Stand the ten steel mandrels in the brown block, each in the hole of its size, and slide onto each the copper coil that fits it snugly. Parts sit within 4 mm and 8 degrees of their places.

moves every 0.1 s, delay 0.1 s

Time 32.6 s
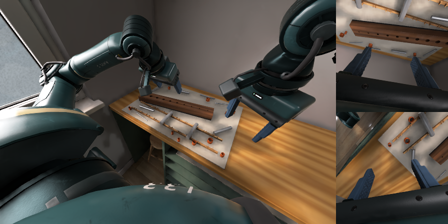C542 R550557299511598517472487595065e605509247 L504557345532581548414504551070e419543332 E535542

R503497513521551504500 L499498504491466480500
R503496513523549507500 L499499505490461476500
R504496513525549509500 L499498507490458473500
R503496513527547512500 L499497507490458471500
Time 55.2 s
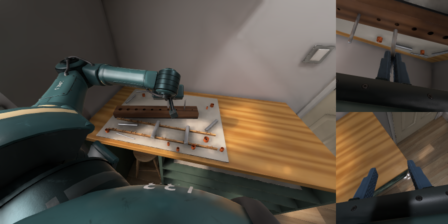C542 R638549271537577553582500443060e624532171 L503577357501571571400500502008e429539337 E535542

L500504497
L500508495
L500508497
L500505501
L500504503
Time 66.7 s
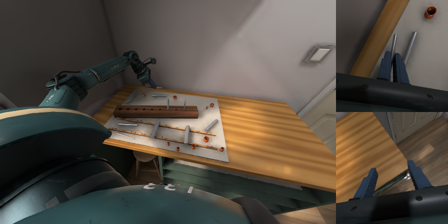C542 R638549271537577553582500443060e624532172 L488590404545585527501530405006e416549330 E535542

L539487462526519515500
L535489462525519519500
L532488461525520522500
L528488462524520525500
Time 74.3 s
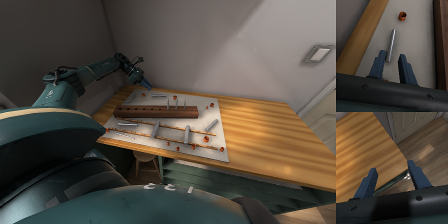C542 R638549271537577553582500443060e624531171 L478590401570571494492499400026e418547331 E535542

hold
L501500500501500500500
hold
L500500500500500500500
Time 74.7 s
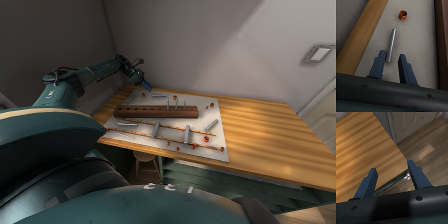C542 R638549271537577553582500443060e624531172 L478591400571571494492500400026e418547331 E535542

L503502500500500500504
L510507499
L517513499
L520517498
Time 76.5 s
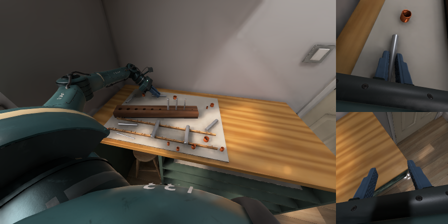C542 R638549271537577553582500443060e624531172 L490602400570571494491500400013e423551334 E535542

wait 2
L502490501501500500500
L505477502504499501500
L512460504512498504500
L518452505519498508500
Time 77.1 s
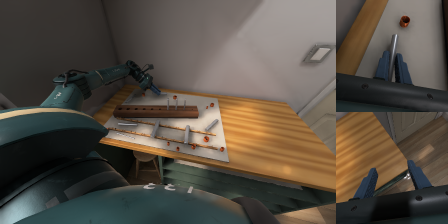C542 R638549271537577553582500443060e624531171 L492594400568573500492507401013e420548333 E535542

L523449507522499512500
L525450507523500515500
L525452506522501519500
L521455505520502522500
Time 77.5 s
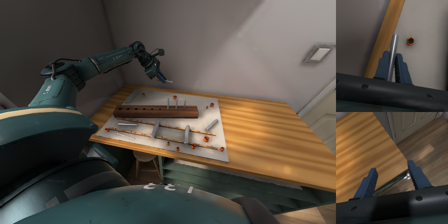C542 R638549271537577553582500443060e624531172 L502573403552582525487537408013e422539334 E535542

L516459503518504526500
L509463499516507529500e531471510
L496475490514509530500e518475504
L484488480512511530500
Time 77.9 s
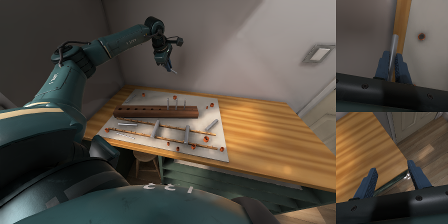C542 R638549271537577553582500443060e624532171 L506559403525588542466548419013e431531337 E535542

L472504467511512530500
L466515456509513529500
L465522448507512528500
L466525446505510526500
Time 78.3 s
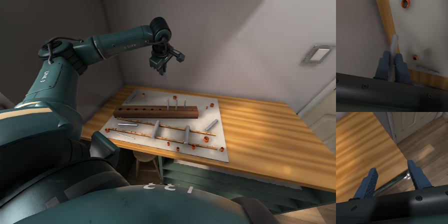C542 R638549271537577553582500443060e624532171 L494562388496584554434539435013e427528335 E535542

L467527446503508525500
L467527447501507525500e487505494
L469526454500506522500e491504495
L473523464499504518500
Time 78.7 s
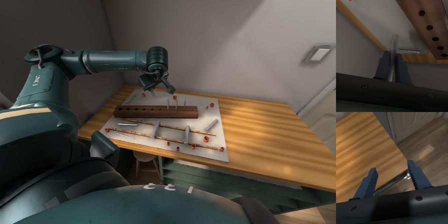C542 R638549271537577553582500443060e624531172 L479573365473574561416513447013e418531331 E535542

L478521477498502514500
L485516489498501509500
L492509496499501504500
hold
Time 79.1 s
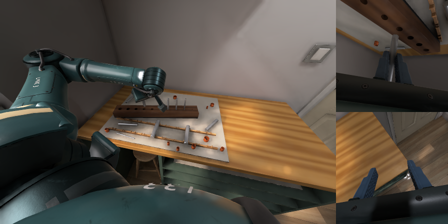C542 R638549271537577553582500443060e624531172 L472579359464571561414500449013e417532331 E535542

hold
hold
L500505499
L500510497
L500510498
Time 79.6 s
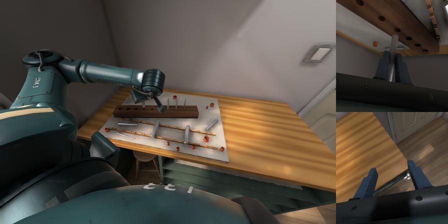C542 R638549271537577553582500443060e624531172 L472581358464571561414500449013e417534331 E535542

L499506500
L498504503
L498504503
L499504501
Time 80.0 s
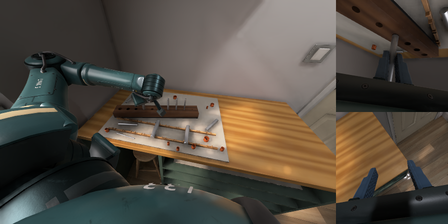C542 R638549271537577553582500443060e624531172 L472583359464571561414500449013e416534330 E535542

L500505500
hold
L500501500
hold
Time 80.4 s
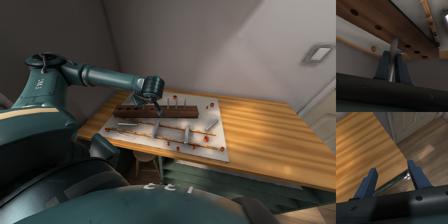C542 R638549271537577553582500443060e624531172 L472585359464571561414500449013e417535331 E535542

hold
L500503500
L500507500
L500509500
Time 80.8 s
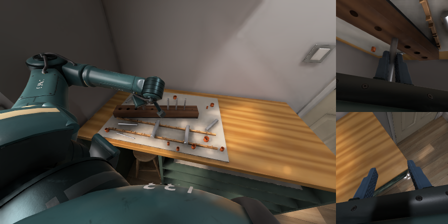C542 R638549271537577553582500443060e624531172 L472586359464571561414500449013e417535331 E535542

L500508500
L500507500
L500505500
L500504500
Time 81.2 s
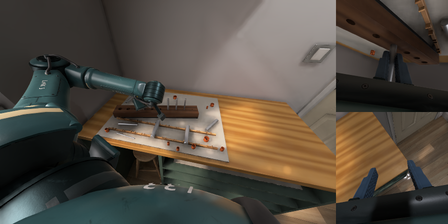C542 R638549271537577553582500443060e624531172 L472590359464571561414500449013e417536331 E535542

L500504500
L500503500
L500503500500500501500
hold
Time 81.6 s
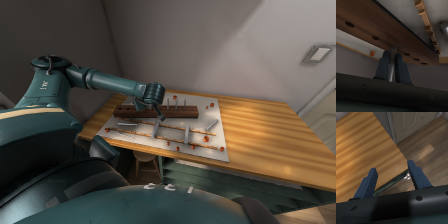C542 R638549271537577553582500443060e624531172 L472590359464571561414500449013e418536331 E535542

hold
L499503501499500499519
hold
hold
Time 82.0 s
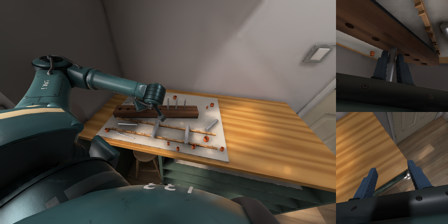C542 R638549271537577553582500443060e624531172 L472591359464571561414500449022e418536332 E535542

hold
L501499498
L505492493501500499500
L512484488502499497500
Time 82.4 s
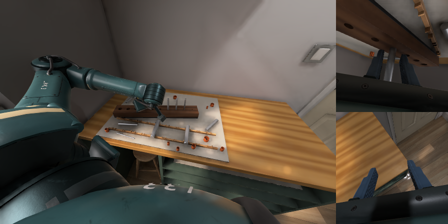C542 R638549271537577553582500443060e624531172 L472591358464571561414500449032e418537331 E535542

L525476483505496491500e518488510
L537472480508493483500e527478512
L547472482511490473500e531468510
L552476485512488466500e530469507
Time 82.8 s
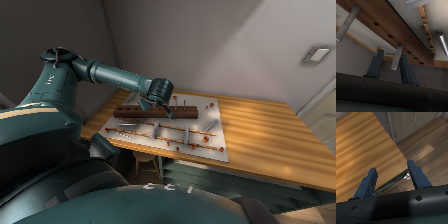C542 R638549271537577552582500443060e624532171 L486580350475571566422526443032e428528336 E535542

L553481487510486462500e528479506
L553484487506485459500
L552485485502484457500
L551486481498485457500
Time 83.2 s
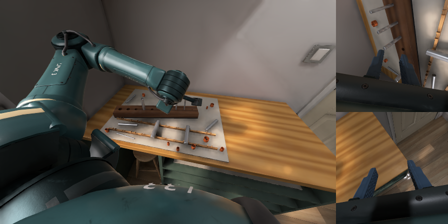C542 R638549271537577553582500443060e624532172 L508572344502571570463566434032e439523338 E535542

L549486476494485458500
L548486471490485459500
L546486466486485461500e525503505
L544486463483486463500e527502503
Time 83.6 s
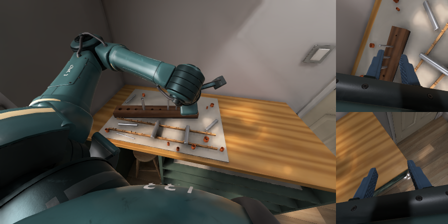C542 R638549271537577553582500443060e624532171 L528567332529571564517562423032e450525340 E535542

L542486460479487466500
L539488458477487469500
L533489462478488475500
L527491468481491481500
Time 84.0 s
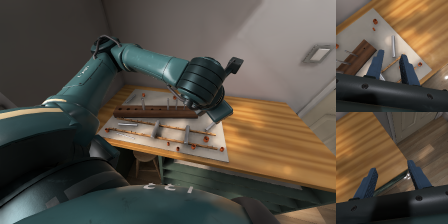C542 R638549271537577553582500443060e624532171 L544561316550571549551521417032e462527341 E535542

L520494476486493487500
L513496483490496491500
L507498491494498495500
hold
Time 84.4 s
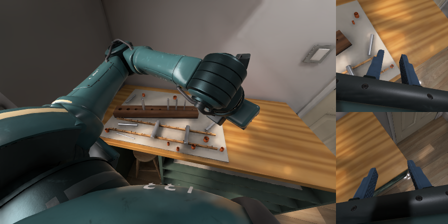C542 R638549271537577553582500443060e624532172 L550559308557571542559501419032e468529341 E535542

hold
hold
B500499503
B500495511
B501491524
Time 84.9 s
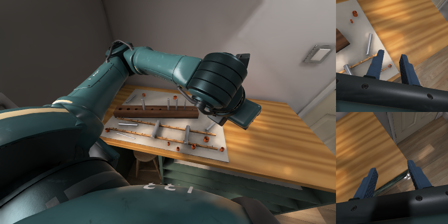C542 R638549271537577553582500443060e624532171 L550559308557571541559499419032e468529341 E535542

B501486537
B502481549
B502477559
B502474567
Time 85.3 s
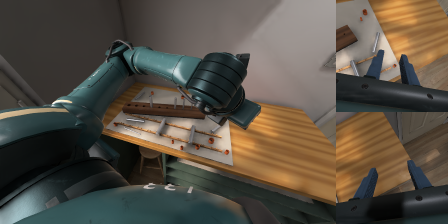C542 R638549271537577553582500443060e624532172 L550559308557571541559500419032e468529341 E535542

B503472574
B503471578
B504470580
B504470580
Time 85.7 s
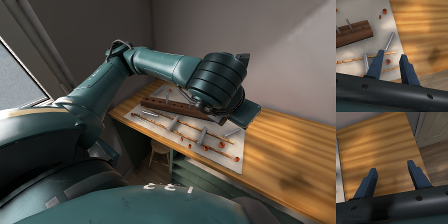C542 R638549271537577552582500443060e624532172 L550559308557571541559500419032e468529341 E535542

B503471577
B503473572
B502475566
B502478558
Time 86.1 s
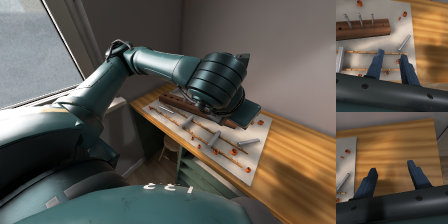C542 R638549271537577552582500443060e621532169 L550559308557571541559500419032e470529343 E535542

B502482547
B501486536
B501491523
B500497510
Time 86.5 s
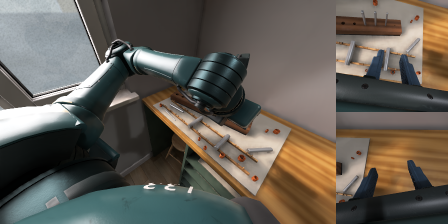C542 R638549271537577552582500443060e624532172 L550559308557571541559500419032e468529341 E535542

hold
hold
hold
hold
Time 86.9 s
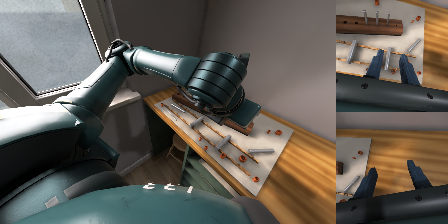C542 R638549271537577553582500443060e624532172 L550559308557571541559500419032e468529341 E535542

hold
E499500
E484500
E455500
E422500
E398500
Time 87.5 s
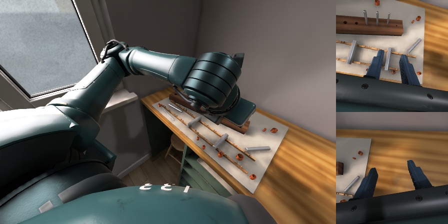C542 R633549284532577556587500451060e628532183 L542559312553571546566500425032e458529337 E529542

E393500
E409500
E441500
hold
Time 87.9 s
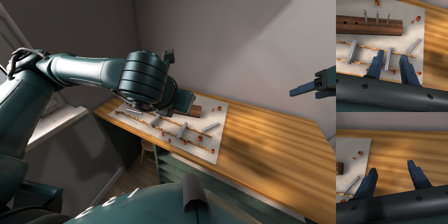C542 R600549332506577564600500490060e636532238 L505559321530571564591500458032e417529310 E505542

hold
hold
hold
hold
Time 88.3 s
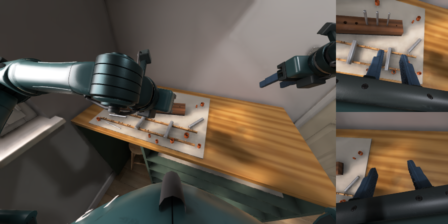C542 R592549338502577564600500497060e635532247 L499559321525571566593500464032e412529304 E501542

hold
L500512497
L499526494
L499543491
L499552491
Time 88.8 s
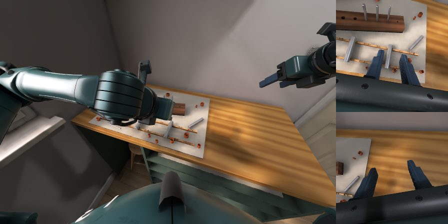C542 R592549338502577564600500497060e635532247 L498569319526571566593500464032e412535305 E501542

Re500500500 L500555494500500501500e503531502
L501549499e502527501
L502536505e501518500
L503523508
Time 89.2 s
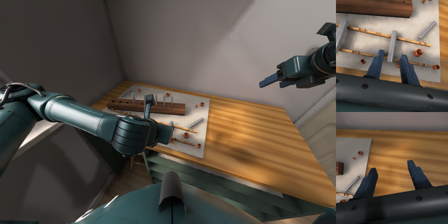C542 R592549338502577564600500497060e635532247 L499589318525571566593500464032e413546305 E501542

L502510506
hold
L500500500
hold
L501501501
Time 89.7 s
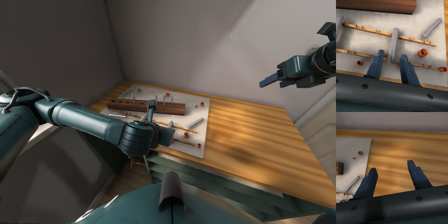C542 R592549338502577564600500497060e635532247 L499591320525571566593500464032e413547305 E501542

L503505505
L506510510
L507515514
L507517515
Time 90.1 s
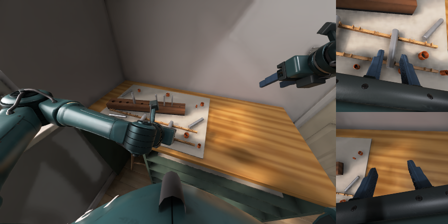C542 R592549338502577564600500497060e635532247 L501594323525571566593500464032e414549306 E501542

L507516515
L506514513
L504512509501499500500
L501511504
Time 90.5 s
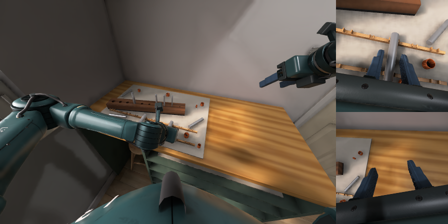C542 R592549338502577564600500497060e635532247 L504600329525571566593500464032e416552306 E501542

L500507502500500500500
hold
hold
L500503501500500500468
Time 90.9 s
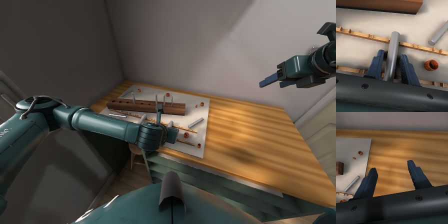C542 R592549338502577564600500497060e635532247 L504602329525570566594500465032e416554306 E501542

hold
hold
hold
hold
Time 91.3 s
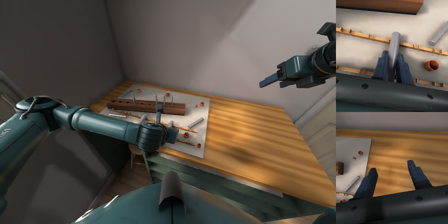C542 R592549338502577564600500497060e635532247 L504602329525570567594500465016e416554306 E501542

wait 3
L500492500
L498481502500503502500e497483501
L490470508503510510500e488469499
L479468513507519519500e479460494
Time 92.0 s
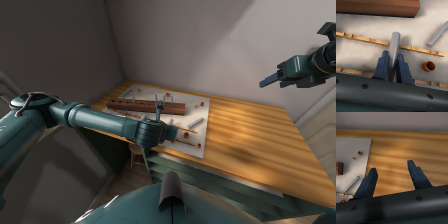C542 R592549338502577564600500497060e635532247 L503597330525571566592503462016e416551306 E501542

L469473518510528526500e468458485
Re500502500 L464481521511532531500e465462480
L462484523512534533500e468467477
L462487523512535534500e471470476
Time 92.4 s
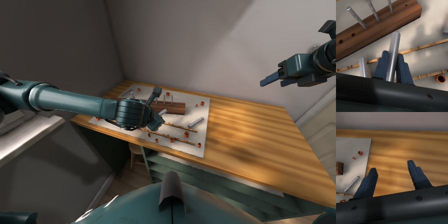C542 R592548338502577564600500497060e635532247 L490587338524571566562542433016e404535301 E501542

L461491523512535534500e473475474
L461490524512536535500e476477474
L461492523512535535500e479480475
L461493523512536535500e484481477
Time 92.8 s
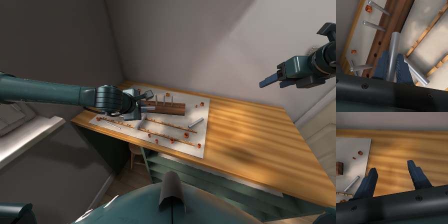C542 R592549338502577564600500497060e635532247 L474584348523571567497569428016e393524290 E501542

L461494523512536535500
L462493523512535534500
L462493522512535535500
L462493523512536535500e497482486
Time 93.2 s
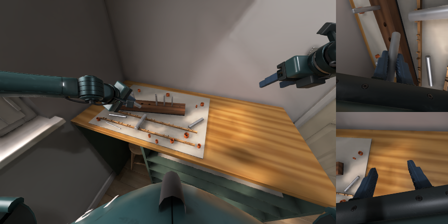C542 R592549338502577564600500497060e635531247 L458581357523571567433561458016e387518281 E501542

L463494524511535535500e502479490
L464494525511534534500e505482494
L469496524510530530500e501496498
L475498523508525525500e496509501
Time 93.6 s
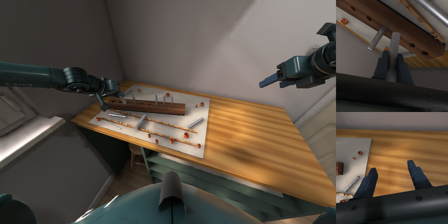C542 R592549338502577564600500497060e635531247 L443579368522571567403523507016e387510277 E501542

L484502520505517517500e496515505
L491504516503510511500e499514507
L498503509502505505500e500508505
hold
